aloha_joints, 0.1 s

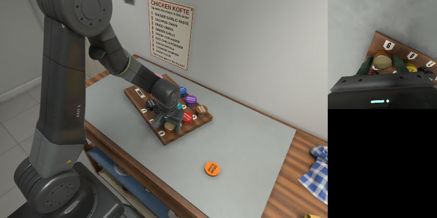R joints 1 37 103 4 31 -16, 506 -62 58, 17 4 -99, -21 98 0, 63. Torso joints 493. Base. Camera 81 -370 701, 55 44 -71, 63 -78 0
[0.013, 0.638, 1.796, 0.076, 0.539, -0.282, 0.58, 0.493, 0.000, 0.000, 0.000]

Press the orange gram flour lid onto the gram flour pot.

[0.012, 0.619, 1.794, 0.072, 0.560, -0.276, 0.58, 0.493, 0.000, 0.000, 0.000]
